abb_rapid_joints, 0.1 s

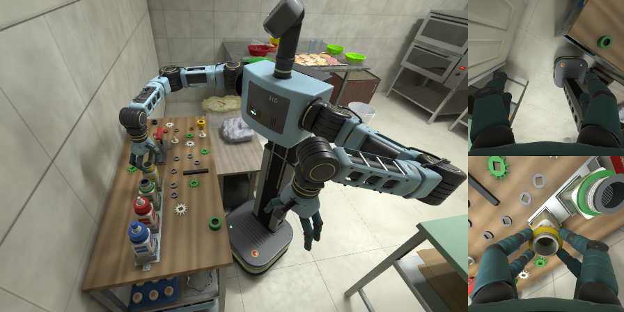R joints 82 47 -88 89 85 -86 24, 525 -231 1004, 1 2 -100, 95 31 1, 36, tips 19 -26 130, 19 26 131, -19 25 131, -19 -26 131. L joints 105 86 -88 125 -79 104 -50, 362 341 1140, 0 0 -100, 0 -100 0, 112, tips 19 66 131, 19 -66 131, -19 -66 131, -19 66 131. Torso joints 782. Base. Camera 685 458 1628, -51 -55 -66, -76 65 5
T_ROB_R: MoveAbsJ [82.4,47.1,-87.5,89.0,85.3,-85.7,23.8], vmax, fine, tool0;
T_ROB_R: g_MoveTo 36.1;
T_ROB_R: Set_thumb [19.1,-26.2,130.2];
T_ROB_R: Set_index [18.6,26.1,130.9];
T_ROB_R: Set_middle [-18.6,25.1,130.8];
T_ROB_R: Set_ring [-18.6,-26.3,130.6];
T_ROB_L: MoveAbsJ [105.2,86.1,-87.8,124.6,-79.1,103.6,-50.2], vmax, fine, tool0;
T_ROB_L: g_MoveTo 111.7;
T_ROB_L: Set_thumb [18.6,66.1,131.0];
T_ROB_L: Set_index [18.6,-66.1,131.0];
T_ROB_L: Set_middle [-18.6,-66.1,131.0];
T_ROB_L: Set_ring [-18.6,66.1,131.0];
Set_torso [782.5];
Set_base [0.0,0.0,0.0];

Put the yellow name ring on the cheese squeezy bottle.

T_ROB_R: MoveAbsJ [81.6,46.9,-87.8,88.6,84.6,-84.8,23.6], vmax, fine, tool0;
T_ROB_R: g_MoveTo 21.6;
T_ROB_R: Set_thumb [18.5,-13.2,126.8];
T_ROB_R: Set_index [18.6,2.4,123.1];
T_ROB_R: Set_middle [-18.6,3.6,123.5];
T_ROB_R: Set_ring [-18.6,-3.2,122.9];
Set_base [0.0,0.2,0.0];
